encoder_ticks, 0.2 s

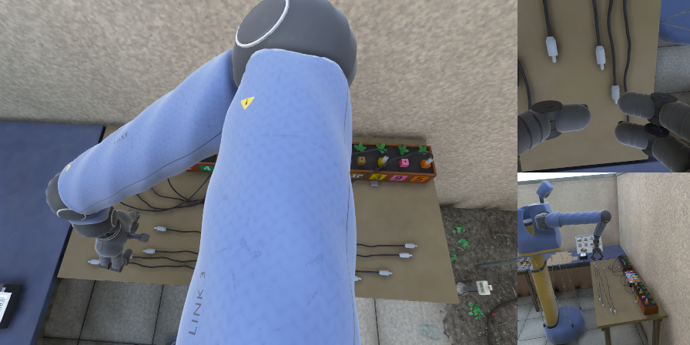R joints 92 10 -126 112 -45 -11 16, 551 105 126, -2 19 -98, -98 18 6, 23, tips 0 -23 158, 15 22 160, -15 22 160. Torso joints 922. Base. Camera 423 -278 927, 40 2 -91, 2 -100 -1
3090,2164,611,3318,1542,1924,2232,23,0,-23,158,15,22,160,-15,22,160,922,0,0,2048

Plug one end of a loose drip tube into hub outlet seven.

3039,2118,631,3260,1427,1908,2109,23,0,-23,158,15,22,160,-15,22,160,926,0,0,2048
